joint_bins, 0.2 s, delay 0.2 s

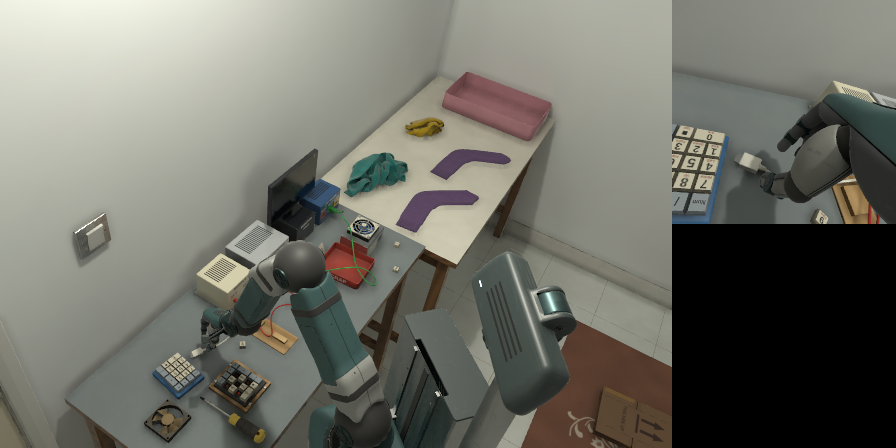R joints 63 32 127 -19 24, 313 -438 74, 26 3 -97, 14 -99 1, 18, tips 15 23 124, 15 70 125, 6 43 74. Torso joints 617. Base. Camera 396 516 1388, -29 -68 -68, -95 30 10

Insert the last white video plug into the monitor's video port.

128 128 128 128 127 49 128 128 128 128 128 128 128 128 128 128 128 128 128
